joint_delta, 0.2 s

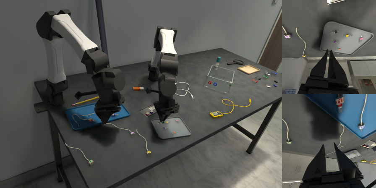R joints 19 1 115 45 82 -23, 355 -192 74, 27 25 -93, -69 73 0, 30. L joints 36 40 64 59 101 20, 451 33 61, 34 -2 -94, 24 97 6, 8. Camera 941 -508 634, -65 54 -54, 57 81 12

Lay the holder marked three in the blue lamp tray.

R453529467508495491500 L513435594424518447495
